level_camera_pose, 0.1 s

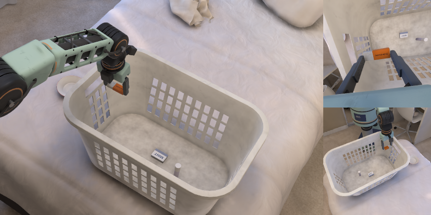R -45 1140 957, 7 99 13, 87 0 -50, 61. Camera 1423, 7 79 61, 100 -8 0
R489785489507599513587500450061

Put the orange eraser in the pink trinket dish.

R479774501509598518588501452051
